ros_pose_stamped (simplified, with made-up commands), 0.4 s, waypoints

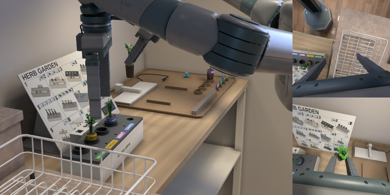R 627 -302 244, 53 -18 -83, -31 -95 0, 33. L 624 399 332, 0 0 -100, 0 100 0, 128. Base. Camera 440 1409 697, 7 -94 -33, -100 -7 -2
right_pose: {position: {x: 0.6272, y: -0.3016, z: 0.2439}, orientation: {x: 0.944, y: -0.152, z: 0.290, w: 0.049}}
right_gripper: {position: 0.0326}
left_pose: {position: {x: 0.6236, y: 0.3988, z: 0.3319}, orientation: {x: 0.001, y: -1.000, z: -0.001, w: 0.001}}
left_gripper: {position: 0.1280}
base: {forward: 0.0000, left: 0.0000, turn_left: 0.000}

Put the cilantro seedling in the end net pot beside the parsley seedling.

right_pose: {position: {x: 0.6675, y: -0.1293, z: 0.2792}, orientation: {x: 0.945, y: -0.145, z: 0.289, w: 0.045}}
right_gripper: {position: 0.0286}
left_pose: {position: {x: 0.6240, y: 0.3995, z: 0.3314}, orientation: {x: 0.001, y: -1.000, z: 0.000, w: 0.001}}
base: {forward: -0.0001, left: 0.0000, turn_left: -0.001}
